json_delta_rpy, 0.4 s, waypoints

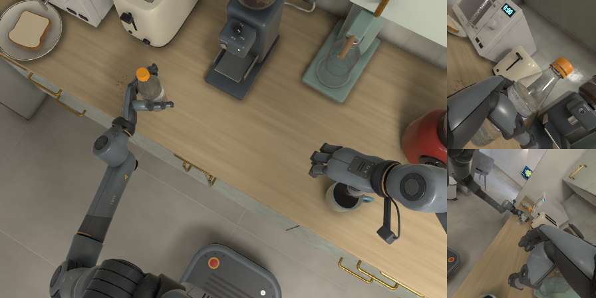R 459 -34 330, 0 0 -100, 8 100 0, 61, tips 17 8 123, 27 85 125, 6 85 125, -16 85 121. L 516 467 94, 82 -57 -8, -57 -82 4, 96, tips 17 13 122, 29 -106 124, 6 -107 125, -18 -107 121. Camera 238 75 1183, 19 14 -97, 50 -86 -2

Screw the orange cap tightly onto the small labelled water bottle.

{"right": {"position": {"x": 0.3, "y": 0.2, "z": -0.4}, "thumb": {"thumb_x": -0.8, "thumb_y": 0.1, "thumb_z": 0.0}, "index": {"index_x": 0.3, "index_y": 0.2, "index_z": -0.5}, "middle": {"middle_x": 0.0, "middle_y": 0.2, "middle_z": 0.0}, "ring": {"ring_x": -0.2, "ring_y": 0.2, "ring_z": 0.0}}, "left": {"position": {"x": -5.9, "y": 4.0, "z": 0.9}, "rotation": {"roll": 0.4, "pitch": 0.3, "yaw": 0.0}, "thumb": {"thumb_x": 0.1, "thumb_y": 0.7, "thumb_z": 0.0}, "index": {"index_x": 0.4, "index_y": 0.0, "index_z": 0.4}, "middle": {"middle_x": 0.0, "middle_y": 0.1, "middle_z": -0.1}, "ring": {"ring_x": 0.2, "ring_y": -0.2, "ring_z": 0.0}}}
